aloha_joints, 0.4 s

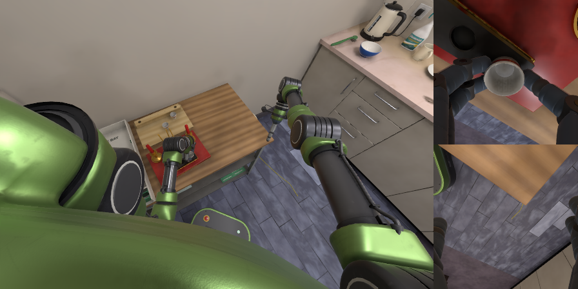R joints -12 61 15 9 -115 13, 663 -77 170, 0 0 -100, 100 0 0, 126, tips 0 -75 146, 12 74 147, -12 74 147. L joints 19 -18 114 17 -60 154, 400 298 73, -1 -1 -100, 100 -7 -1, 29, tips 0 23 145, 12 -23 146, -12 -23 147. Torso joints 704. Base. Camera 95 24 911, 44 17 -88, 35 -94 0
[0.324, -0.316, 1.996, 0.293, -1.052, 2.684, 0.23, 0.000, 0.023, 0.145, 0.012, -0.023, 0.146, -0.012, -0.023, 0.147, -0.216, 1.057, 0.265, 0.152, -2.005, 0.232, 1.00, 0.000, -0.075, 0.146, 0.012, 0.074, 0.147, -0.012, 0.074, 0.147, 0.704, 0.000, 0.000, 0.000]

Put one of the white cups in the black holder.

[0.324, -0.316, 1.995, 0.293, -1.051, 2.683, 0.24, 0.000, 0.025, 0.145, 0.012, -0.024, 0.146, -0.012, -0.023, 0.147, -0.216, 1.058, 0.264, 0.152, -2.004, 0.231, 1.00, 0.000, -0.075, 0.146, 0.012, 0.074, 0.147, -0.012, 0.074, 0.147, 0.704, 0.000, 0.000, 0.000]
